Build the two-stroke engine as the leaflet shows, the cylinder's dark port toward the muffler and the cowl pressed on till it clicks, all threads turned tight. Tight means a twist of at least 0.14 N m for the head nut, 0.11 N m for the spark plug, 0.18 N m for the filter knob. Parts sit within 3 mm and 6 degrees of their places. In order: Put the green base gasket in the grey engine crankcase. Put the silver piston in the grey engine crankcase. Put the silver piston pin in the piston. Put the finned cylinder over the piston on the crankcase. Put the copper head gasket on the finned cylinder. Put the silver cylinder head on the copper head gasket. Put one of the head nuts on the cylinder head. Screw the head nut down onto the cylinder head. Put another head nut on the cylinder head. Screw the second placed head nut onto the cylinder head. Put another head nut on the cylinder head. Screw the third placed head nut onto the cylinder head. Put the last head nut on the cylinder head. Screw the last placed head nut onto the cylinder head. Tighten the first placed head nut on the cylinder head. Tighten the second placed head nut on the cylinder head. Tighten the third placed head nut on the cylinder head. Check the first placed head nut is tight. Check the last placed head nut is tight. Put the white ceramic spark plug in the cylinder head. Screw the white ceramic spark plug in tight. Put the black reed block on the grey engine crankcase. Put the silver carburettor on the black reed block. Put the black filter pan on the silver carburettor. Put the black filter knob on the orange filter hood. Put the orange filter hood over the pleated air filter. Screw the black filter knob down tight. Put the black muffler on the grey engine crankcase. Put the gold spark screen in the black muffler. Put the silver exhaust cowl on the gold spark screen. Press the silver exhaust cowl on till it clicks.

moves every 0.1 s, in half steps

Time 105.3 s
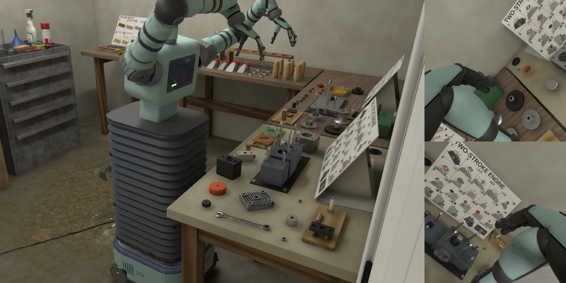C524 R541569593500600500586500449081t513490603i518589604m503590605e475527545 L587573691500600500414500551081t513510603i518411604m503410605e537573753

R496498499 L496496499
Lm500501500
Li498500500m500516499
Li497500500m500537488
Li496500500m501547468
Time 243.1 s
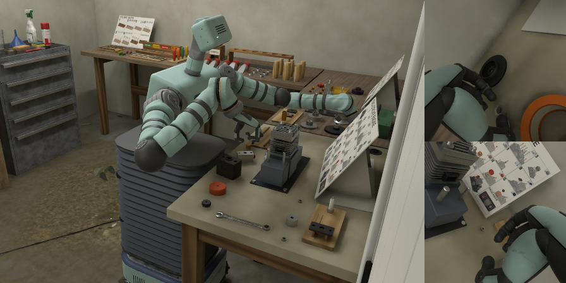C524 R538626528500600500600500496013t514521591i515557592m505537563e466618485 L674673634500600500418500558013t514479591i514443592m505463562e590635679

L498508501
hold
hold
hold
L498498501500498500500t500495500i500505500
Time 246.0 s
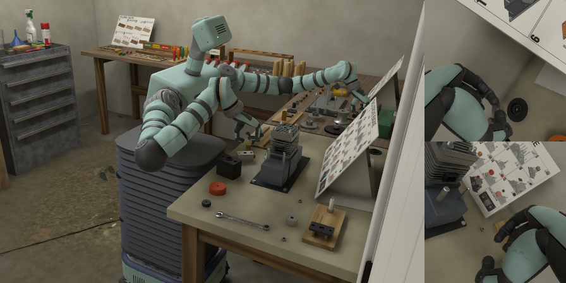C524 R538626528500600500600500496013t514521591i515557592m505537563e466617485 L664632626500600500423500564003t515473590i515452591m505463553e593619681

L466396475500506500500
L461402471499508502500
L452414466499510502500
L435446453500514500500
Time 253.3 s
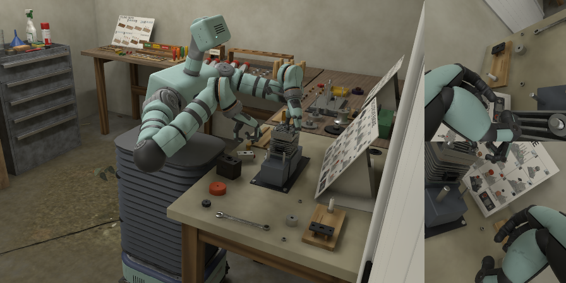C524 R537626528500600500600500496013t514521591i515557592m505537563e466617485 L579627556500600500479500598013t523479591i514444592m505463562e591618641

L525502528t492498500
L506504550
L491502535t488498499
L475496507t497499500
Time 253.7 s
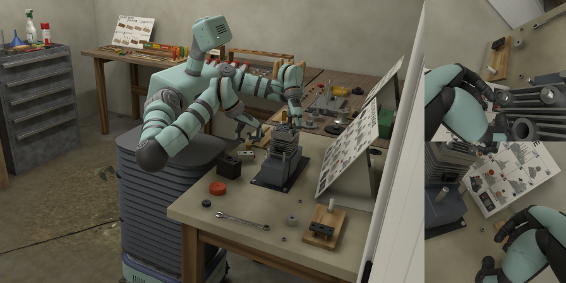C524 R539626528500600500600500496013t514521591i515557592m505537563e466618485 L580628562500600500478500598011t513477590i514444592m505463562e593619647

L461494497t501500500e496502486
L459496496
L477496478i501504498
L503496461
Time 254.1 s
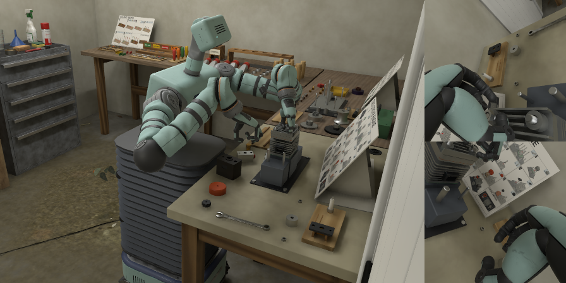C524 R537626528500600500600500496013t514521591i515557592m505537563e466617485 L574627557500600500479500598011t515477591i514444591m505463562e592618643

L522498475
L531500501
L535498509
L539500510t496500500
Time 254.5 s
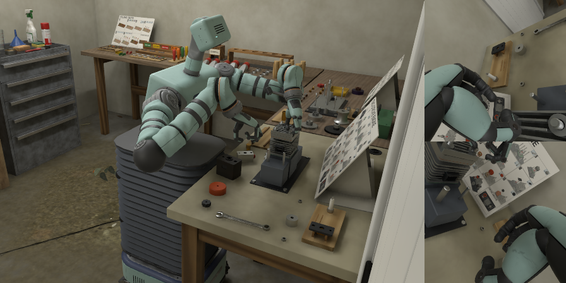C524 R537626528500600500600500496013t514521591i515557592m505537563e466617485 L579627556500600500479500598011t523478591i515445591m505463562e591618641

L524504530t492499500
L508504550t488499500
L493502536t486500500e504510520
L475498507t497500500
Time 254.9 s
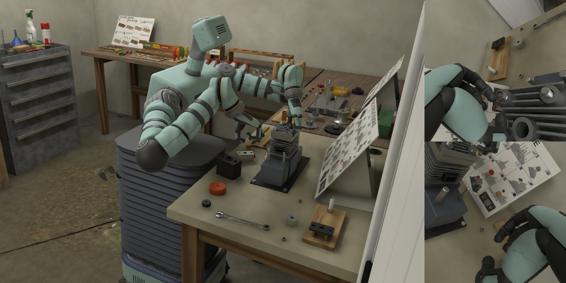C524 R539626528500600500600500496013t514521591i515557592m505537563e466618485 L580628562500600500478500598011t513477591i515444591m505463562e593620647

L461494497
L457494495t502500500i500501500
L477496478i501504499
L504496459i500502500
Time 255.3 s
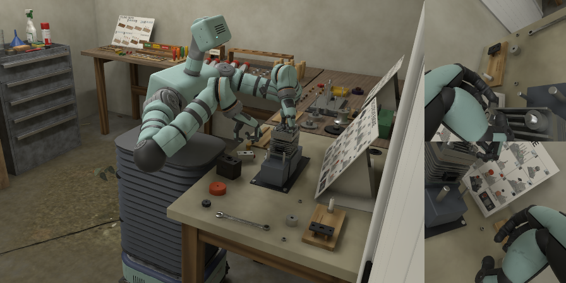C524 R537626528500600500600500496013t514521591i515557592m505537563e466617485 L574627557500600500479500598011t514477591i515444591m505463562e592619643

L522498475
L530500503
L535498509
L539500510
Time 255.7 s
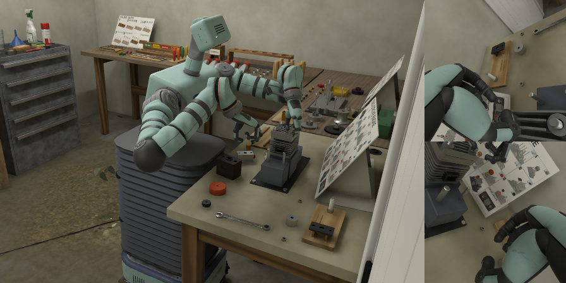C524 R537626528500600500600500496013t514521591i515557592m505537563e466617485 L579627556500600500479500598012t523478591i514445592m505463562e591619641

L524502530t494500500
L508504549t490500500
L492502533t490499499
L473496506e498504493
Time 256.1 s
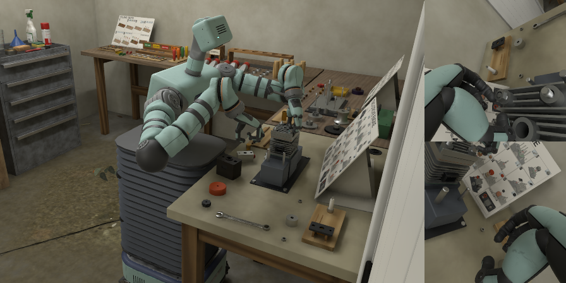C524 R539626528500600500600500496013t514521591i515557592m505537563e466618485 L580628562500600500478500598011t514477591i514444592m505463562e593619647

L461494498t499500500
L459496496i500501499
L477496478t501500500i501504498
L503496461
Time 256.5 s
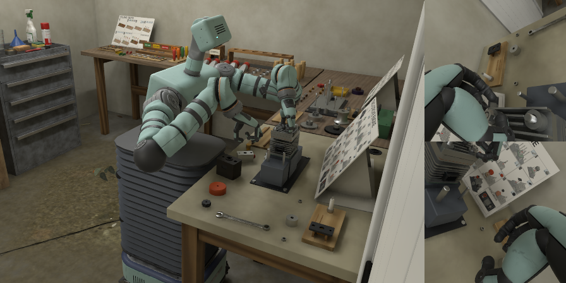C524 R537626528500600500600500496013t514521591i515557592m505537563e466617485 L574627558500600500479500598011t514477590i514444591m505463562e592619643

L522498475
L531500501
L535498509
L539498508t496499500
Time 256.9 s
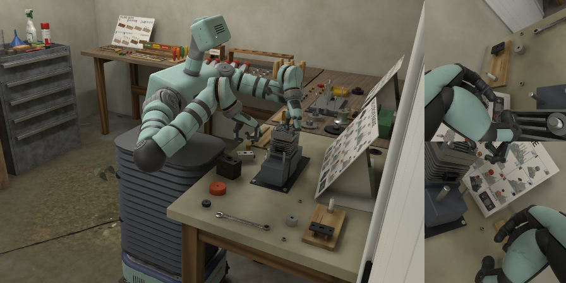C524 R537626528500600500600500496013t514521591i515557592m505537563e466617485 L579627556500600500479500598013t523479591i515444591m505463562e591619641

L529502515t492498500
L517502528
L513502525t486496499
L501500509
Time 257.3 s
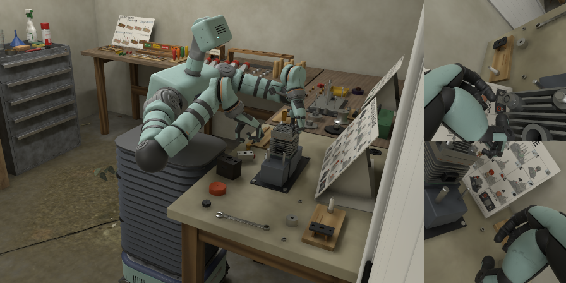C524 R539626528500600500600500496013t514521591i515557592m505537563e467618485 L583628559500600500478500598011t513477591i515444591m505463562e592620645

Lt500500499
hold
hold
Lt501500500
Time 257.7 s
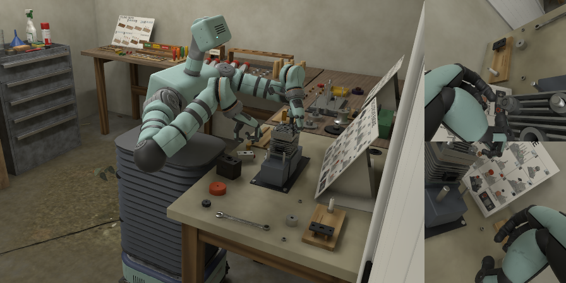C524 R538626528500600500600500496013t514521591i515557592m505537563e466617485 L582628559500600500479500598011t514477590i515444591m505463562e593619645

L505500506
hold
hold
L499496504
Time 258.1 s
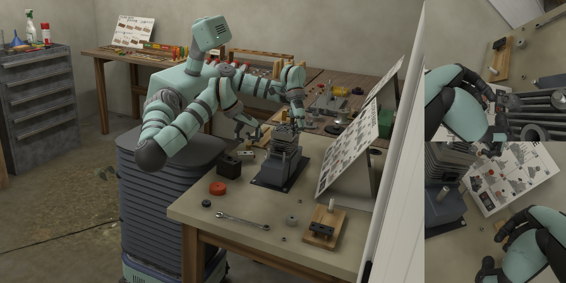C524 R538626528500600500600500496013t514521591i515557592m505537563e466617485 L582628559500600500479500598010t514477590i515444591m505463562e593620645

hold
hold
L493496517
L487496528e502508515
L481496515
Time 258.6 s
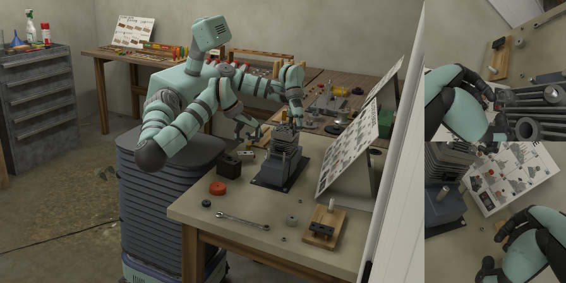C524 R538626528500600500600500496013t514521591i515557592m505537563e466617485 L581628562500600500479500598010t514477590i515444591m505463562e593620647

L473496498
L466498496
L457498495i500503500
L473496477500502500500i501506499
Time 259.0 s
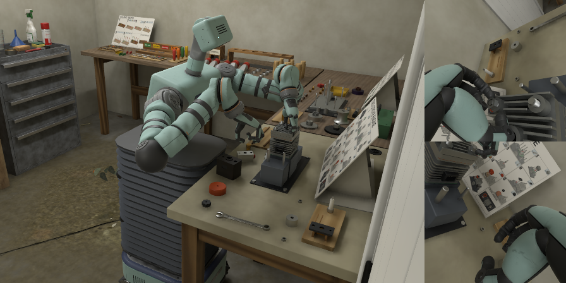C524 R538626527500600500600500496013t514521591i515557592m505537563e466617485 L576628561500600500478500598012t514477590i514441592m505463562e593619645

L500496460i501505499
L522498475i500501499
L531498501
L536498507i500499500
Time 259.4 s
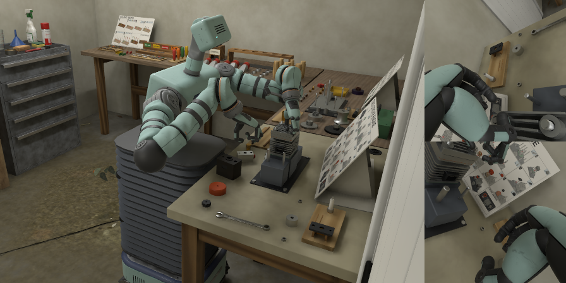C524 R538626527500600500600500496013t514521591i515557592m505537563e466617485 L578628556500600500479500598011t518478590i515445591m505463562e591619642

L539500508
L525502528t492498500
L504504543t491496498e508512534
L481500528
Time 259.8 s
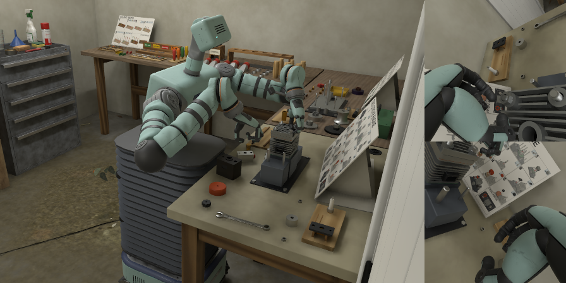C524 R538626527500600501600500496013t514521591i515557592m505537563e466618485 L582628561500600500479500598011t514477591i515444591m505463562e593621647

L467494505t500499500
L460492500t501500500
L463494499
L479496479i501506498
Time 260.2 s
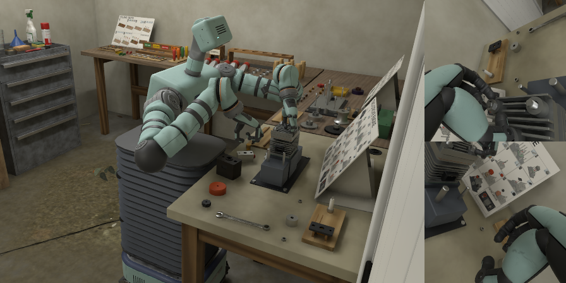C524 R538626527500600500600500496013t514521591i515557592m505537563e466617485 L575628561500600500479500598012t514476590i514442592m505463562e593619645

L504498459
L520498475i500501500
L529498501
L535498509
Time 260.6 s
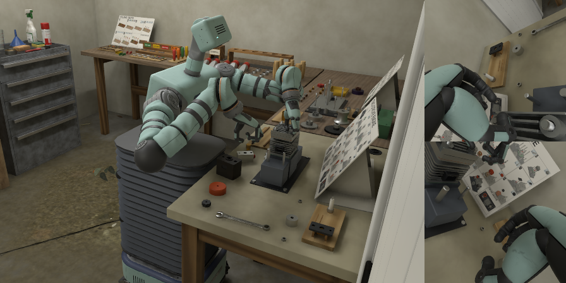C524 R538626527500600500600500496013t514521591i515557592m505537563e466617485 L578628556500600500479500598011t518478590i515445591m505463562e592619641

L539500510
L527502529t492498500e504514522
L505504545e508514536
L481500528
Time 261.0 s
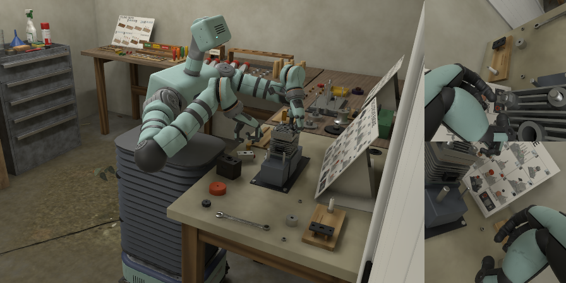C524 R538626528500600501600500496013t514521591i515557592m505537563e466618485 L582628562500600500479500598011t514477591i515445591m505463562e593621647

L467494505t500499500
L461494498t501500500
L461496498
L479496479
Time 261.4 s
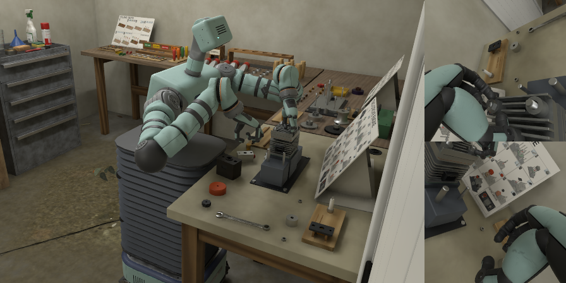C524 R538626527500600500600500496013t514521591i515557592m505537563e466617485 L575628561500600500479500598012t514477591i514442592m505463562e593619645

L504496459
L522498475
L531500501
L535498509
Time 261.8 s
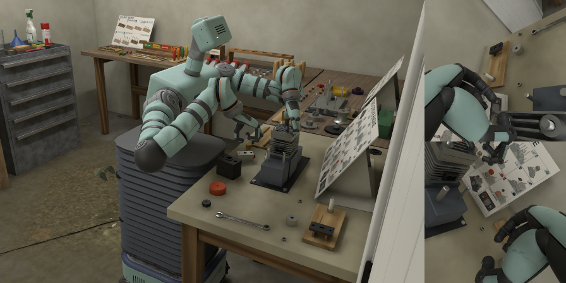C524 R538626527500600500600500496013t514521591i515557592m505537563e466617485 L578628556500600500479500598012t518478591i514444592m505463562e592619642

L539498510t496499500
L525502528t492497499e504514522
L499504544t493496498e507514533
L479498529t498499499
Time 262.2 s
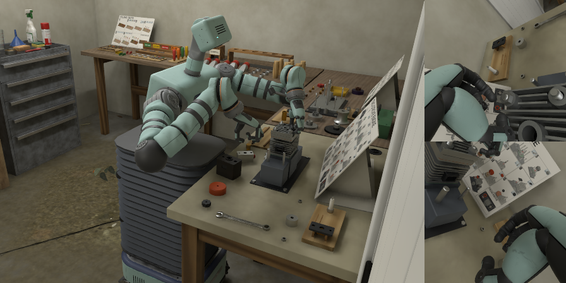C524 R538626527500600501600500496013t514521591i515557592m505537563e466618485 L582629561500600500479500598011t514477591i514444592m505463562e593621647

L467494505
L463494499t501500500
L463496499
L479498479
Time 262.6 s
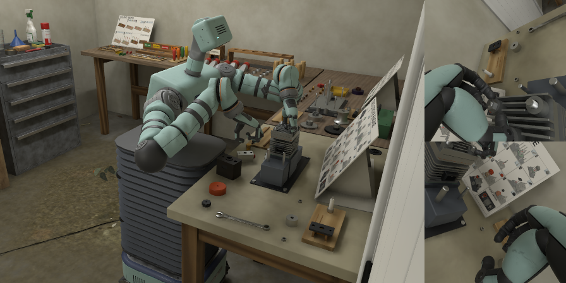C524 R538626527500600500600500496013t514521591i515557592m505537563e466617485 L575628561500600500479500598012t514477590i514442592m505463562e593619645

L503496461i500504499
L520496475i500501500
L529498501
L535498509i500499500
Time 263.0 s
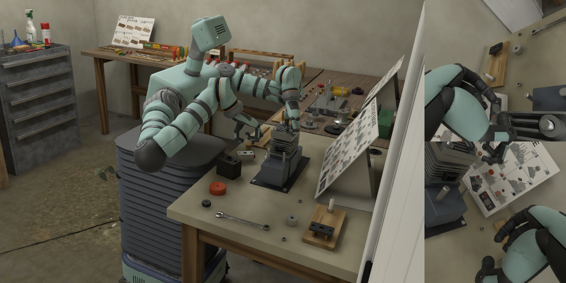C524 R538626527500600500600500496013t514521591i515557592m505537563e466617485 L578628556500600500479500598011t518478590i514445592m505463562e592619642

L539500508
L525502527t494498499
L501504544t493496498e508512536
L479498529t497499499e503508518
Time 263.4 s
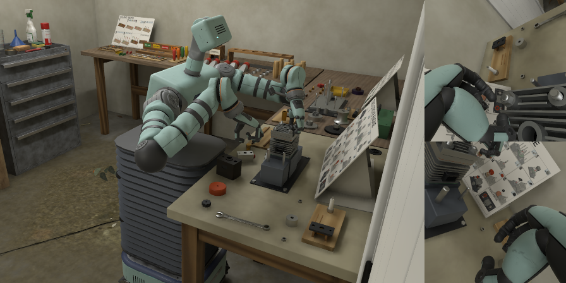C524 R538626527500600501600500496013t514521591i515557592m505537563e466618485 L582629561500600500479500598011t515477590i514444592m505463562e593621647

L467492507t499500500
L463494499
L462496501
L477496493i501506498
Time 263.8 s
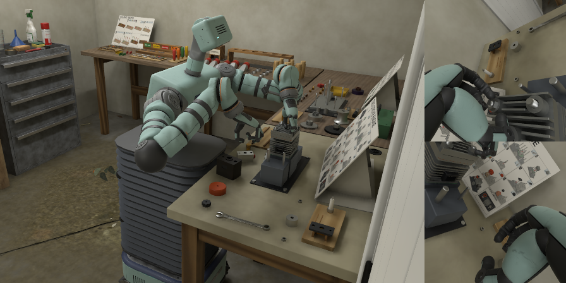C524 R538626527500600500600500496013t514521591i515557592m505537563e466617485 L575628562500600500479500598013t514477590i514441592m505463562e593619646

L498496485i501506498
L505498489i500502500
Li500500501
hold
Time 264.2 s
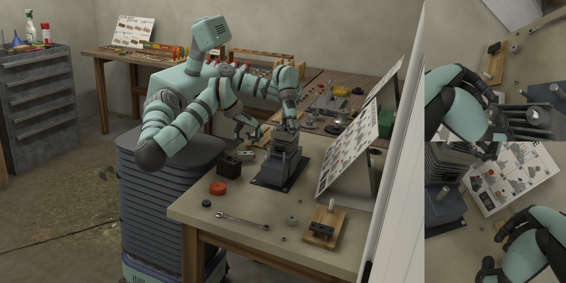C524 R538626528500600500600500496013t514521591i515557592m505537563e466617485 L575628559500600500479500598011t514477590i515445591m505463562e592619643

Li500499500
hold
hold
L498496501
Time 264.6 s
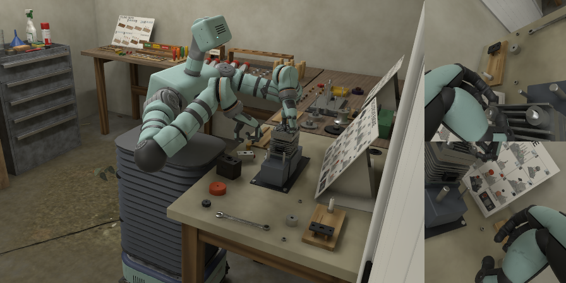C524 R538626528500600500600500496013t514521591i515557592m505537563e466617485 L575628559500600500479500598011t514477590i515444591m505463562e592619643

hold
hold
hold
L500496487
L503496476
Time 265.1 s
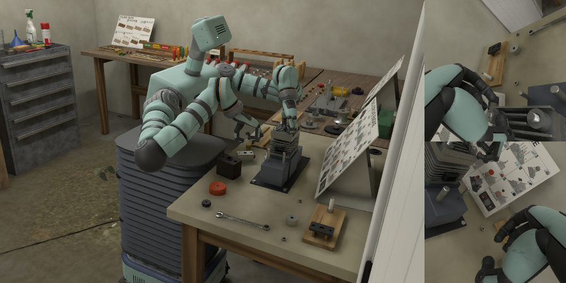C524 R538626528500600500600500496013t514521591i515557592m505537563e466617485 L575628558500600500479500598011t514477590i515444591m505463562e592619642

L514498490
L525498508
L534496511
L540500506
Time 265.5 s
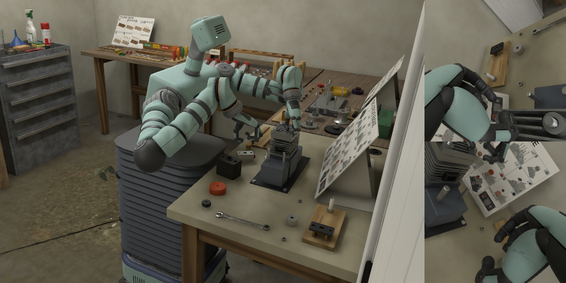C524 R537626528500600500600500496013t514521591i515557592m505537563e466617485 L579628556500600500479500598012t521478591i515444591m505463562e592619642

L531502516t495499500
L517504526t489497499
L505502518t490496498
L495496509t497499499
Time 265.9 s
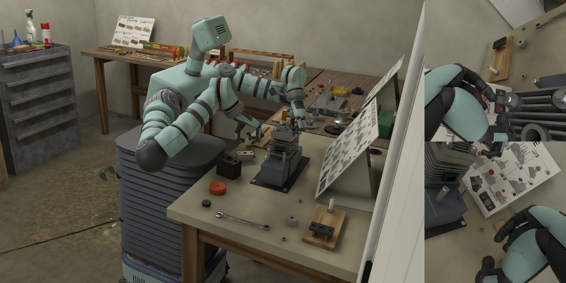C524 R539626528500600500600500496013t514521591i515557592m505537563e466618485 L583629559500600500479500598011t514477591i515444591m505463562e593620645

hold
Lt502500500
hold
hold
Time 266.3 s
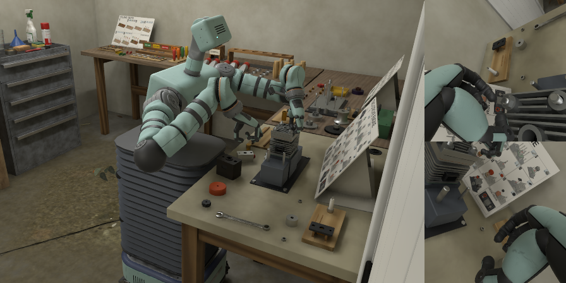C524 R538626528500600500600500496013t514521591i515557592m505537563e466617485 L582628560500600500479500598011t514477590i515444591m505463562e593620645

L503500503
hold
hold
hold
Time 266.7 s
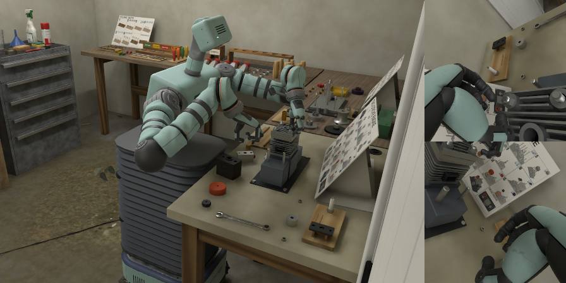C524 R538626528500600500600500496013t514521591i515557592m505537563e466617485 L582628560500600500479500598011t515477590i515444591m505463562e593620645

R510506501500488500500 L502478521500496500500e503494509
R521516498500474500500 L504462543500492500500
R528522496498468499500 L506472571500488500500
R530524497498464499500 L506488596500482500500
